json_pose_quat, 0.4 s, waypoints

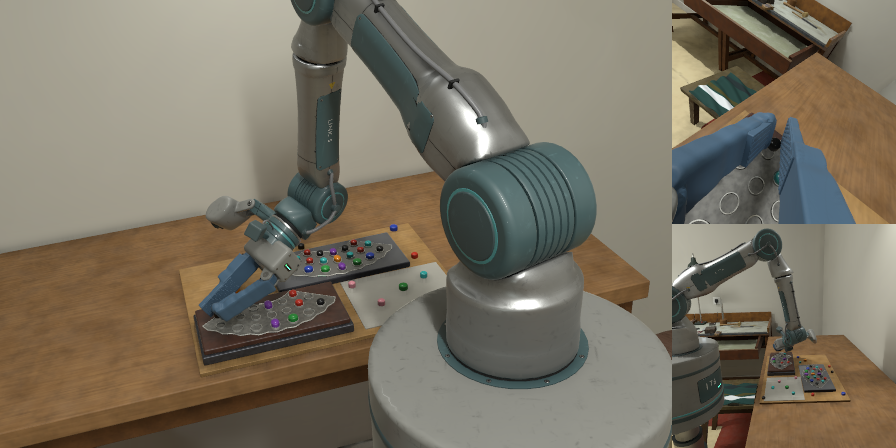R 308 415 72, -51 70 -50, 77 63 11, 11. Base. Camera -724 154 755, 88 5 -47, 1 -100 -8
{"arm": {"position": [0.308, 0.415, 0.072], "rotation": [0.431, -0.344, -0.794, -0.256], "gripper": 0.011}, "base": [0.000, 0.000, 0.000]}

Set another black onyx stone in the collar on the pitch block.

{"arm": {"position": [0.307, 0.413, 0.064], "rotation": [0.432, -0.342, -0.795, -0.254], "gripper": 0.007}}
